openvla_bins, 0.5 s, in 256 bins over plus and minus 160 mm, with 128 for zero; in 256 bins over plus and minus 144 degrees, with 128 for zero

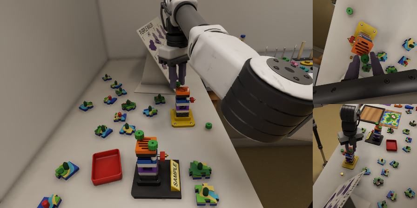R 68 -69 606, 5 85 52, -77 36 -52, 26. Base. Camera 386, -5 -86 -51

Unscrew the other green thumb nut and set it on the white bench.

128 128 128 127 112 118 7 128 128 128
